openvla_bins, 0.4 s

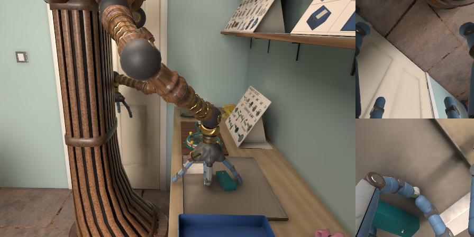R 119 261 1124, -2 95 31, 1 -31 95, 11, tips 0 -15 163, 134 0 167, 0 16 164, -136 0 165. L -454 -23 1989, -2 95 31, -1 31 -95, 195, tips 0 110 179, 110 0 179, 0 -110 179, -110 0 179. Base. Camera 611, 2 -95 -31

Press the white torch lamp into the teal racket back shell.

128 117 124 128 128 128 0 128 128 128 128 128 128 128 128 128 133 128 131 128 128 128 128 128 128 255 128 128 128 128 128 128 128 128 128 128 128 128 128 128 128
